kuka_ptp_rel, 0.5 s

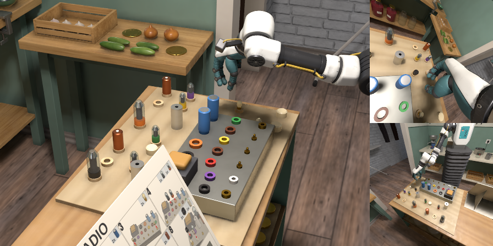R joints 17 25 89 -7 -85 55, 484 -474 143, -1 0 -100, 52 -86 0, 20, tips 15 29 124, 24 64 125, 7 65 126, -10 40 66, -21 39 59. Torso joints 458. Base. Camera 636 896 882, -2 -84 -53, -100 3 0

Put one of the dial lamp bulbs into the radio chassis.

PTP_REL {A1 -12.62, A2 17.02, A3 4.13, A4 30.44, A5 21.09, A6 -24.66}
GRIP(21.2)
